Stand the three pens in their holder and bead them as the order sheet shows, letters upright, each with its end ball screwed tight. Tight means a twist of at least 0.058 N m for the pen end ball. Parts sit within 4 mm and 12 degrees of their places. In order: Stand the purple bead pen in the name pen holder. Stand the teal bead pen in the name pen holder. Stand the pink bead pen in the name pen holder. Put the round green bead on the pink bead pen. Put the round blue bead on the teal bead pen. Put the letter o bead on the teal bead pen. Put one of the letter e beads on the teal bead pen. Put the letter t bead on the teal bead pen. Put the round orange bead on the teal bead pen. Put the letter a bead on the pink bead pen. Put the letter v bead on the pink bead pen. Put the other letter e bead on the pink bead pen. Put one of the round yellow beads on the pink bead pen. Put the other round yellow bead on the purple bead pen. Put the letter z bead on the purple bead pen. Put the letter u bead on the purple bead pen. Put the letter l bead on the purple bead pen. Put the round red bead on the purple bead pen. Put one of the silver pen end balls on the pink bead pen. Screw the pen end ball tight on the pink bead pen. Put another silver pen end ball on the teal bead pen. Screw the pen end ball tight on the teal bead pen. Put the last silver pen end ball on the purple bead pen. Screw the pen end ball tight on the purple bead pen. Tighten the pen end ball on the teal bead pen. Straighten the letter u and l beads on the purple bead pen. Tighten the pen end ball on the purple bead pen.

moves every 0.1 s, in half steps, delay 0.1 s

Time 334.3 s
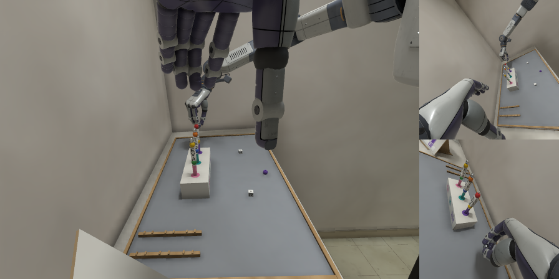C523 R484564451500600500430500428002t515537624i524557626m506551624r490542556l478542551e575488470 L504511298489597523540526412096t515512623i521394624m504394625r487393622l472396602e564516216

R497434427498468499500
R496436420498466499500e479484492
R496444418499466497500e474482488
R498452418501468498500e469490486
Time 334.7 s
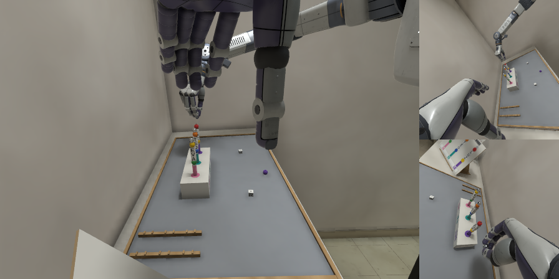C523 R484550434500600500450500413002t515537624i524557626m506551624r490542556l478542551e571485469 L504511298489597523540526412096t515512623i521394624m504394625r487393622l472396602e564515216

R497470427500472500500i498491497m500501500r500501500e467494486
R498488442498480499500
R499496468498490499500
hold
